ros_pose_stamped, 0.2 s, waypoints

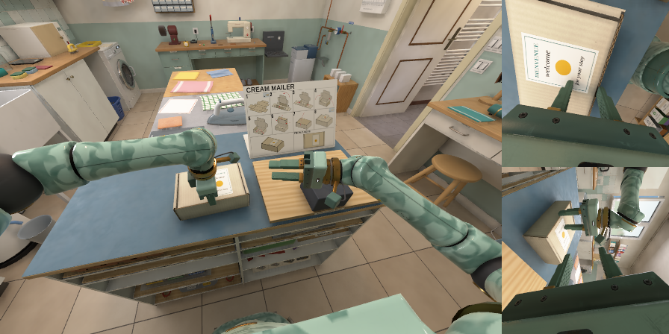R 430 -141 194, 39 90 -19, -16 27 95, 49. L 469 43 83, 9 1 -100, -99 -4 -9, 45. Base. Head -12 46. Camera 142 -16 524, 68 -14 -72, -20 -98 0
right_pose: {position: {x: 0.4303, y: -0.1409, z: 0.1943}, orientation: {x: 0.061, y: 0.768, z: 0.603, w: 0.206}}
right_gripper: {position: 0.0490}
left_pose: {position: {x: 0.4691, y: 0.0431, z: 0.0831}, orientation: {x: -0.721, y: 0.691, z: -0.032, w: 0.035}}
left_gripper: {position: 0.0447}
base: {forward: 0.0000, left: 0.0000, turn_left: 0.000}
head: {pan: -0.201, tilt: 0.798}

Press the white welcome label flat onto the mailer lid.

right_pose: {position: {x: 0.4308, y: -0.1409, z: 0.1941}, orientation: {x: 0.061, y: 0.768, z: 0.603, w: 0.206}}
left_pose: {position: {x: 0.4554, y: 0.0426, z: 0.0786}, orientation: {x: -0.720, y: 0.690, z: -0.053, w: 0.058}}
left_gripper: {position: 0.0190}
base: {forward: 0.0000, left: 0.0001, turn_left: 0.000}
